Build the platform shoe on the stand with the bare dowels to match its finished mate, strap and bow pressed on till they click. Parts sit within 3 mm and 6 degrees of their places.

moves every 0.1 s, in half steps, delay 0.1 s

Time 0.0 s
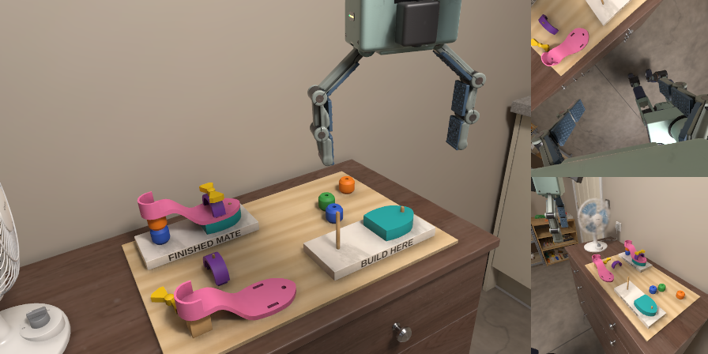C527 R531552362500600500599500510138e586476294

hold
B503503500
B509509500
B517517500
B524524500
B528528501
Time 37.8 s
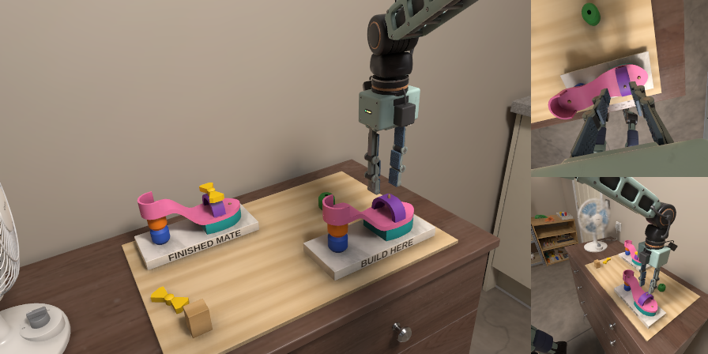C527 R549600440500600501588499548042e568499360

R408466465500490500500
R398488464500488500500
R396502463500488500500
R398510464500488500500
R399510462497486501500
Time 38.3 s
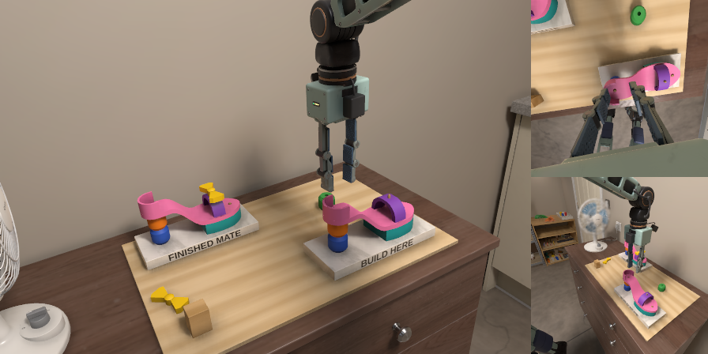C527 R524594431501600501583499556042e559496354

R397510461497484501500
R396510463500484500500
R396508463502484501500
R396508463499484502500
R400510464499486502500
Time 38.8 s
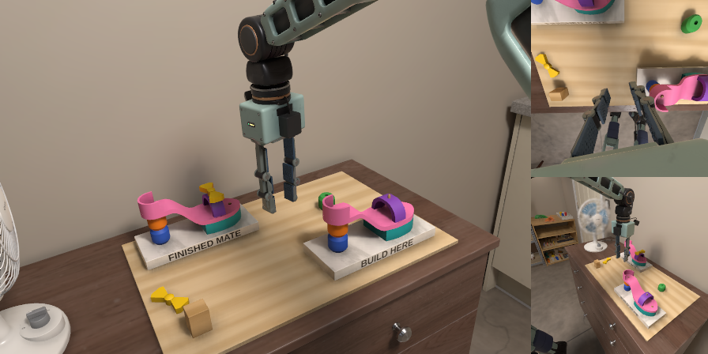C527 R495597420501600500573499568042e547500354

R396510463500486500500
R397508461500484500500
R396510463499486502500
R400512464499486502500
R398518464500486500500
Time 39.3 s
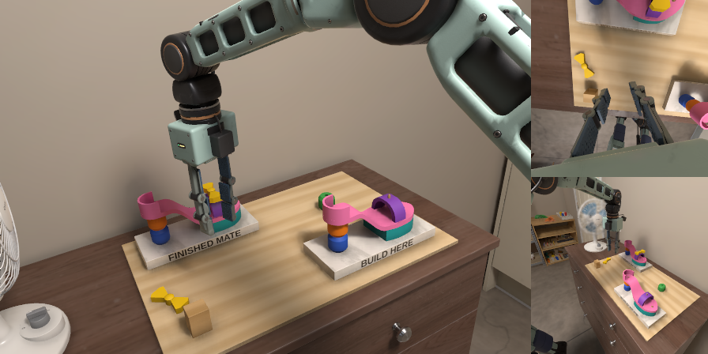C527 R467599411501600500564500577042e533509354

R404534466502488501500
R415552470501490503500
R436568477499492502500
R459576485499494502500
R479564495501496503500
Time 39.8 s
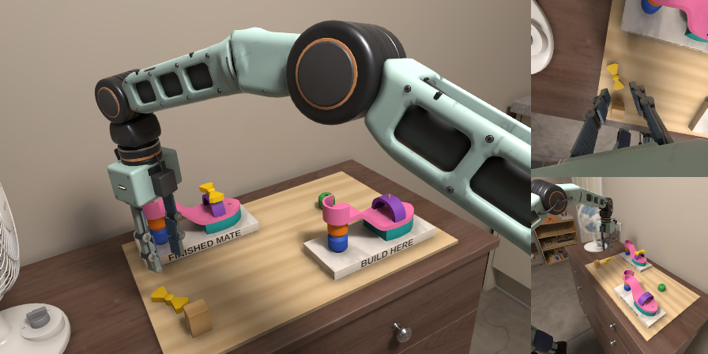C527 R445612402501600499556500583042e516525353

R492542499
R500522500
hold
hold
hold
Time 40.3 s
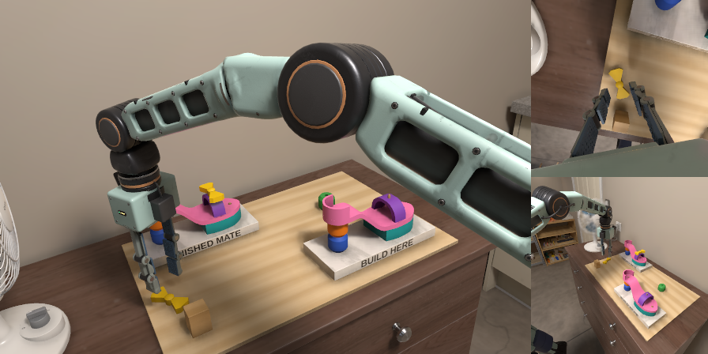C527 R443621402500600500554500584042e514530354

R500518500
R500536500
R500548500
R500548500
R500538500
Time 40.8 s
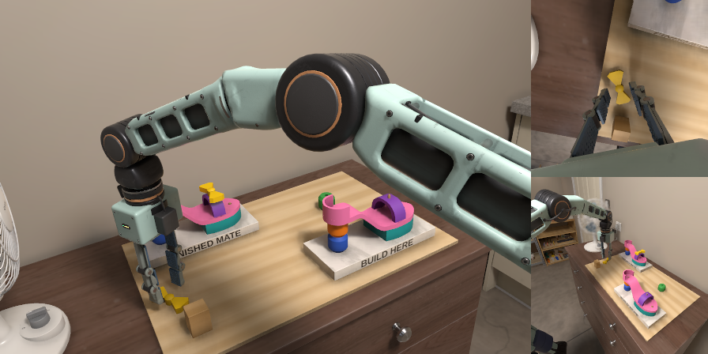C527 R443628402500600500554500584042e513532355

R500524500
R499510502
hold
hold
R500500500500500500460
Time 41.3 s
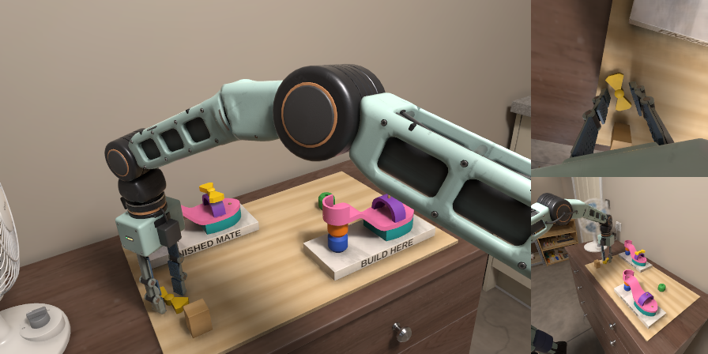C527 R443633402500600500554500584042e513535355

R500500500500500500460
R501500498500500500460
hold
hold
hold
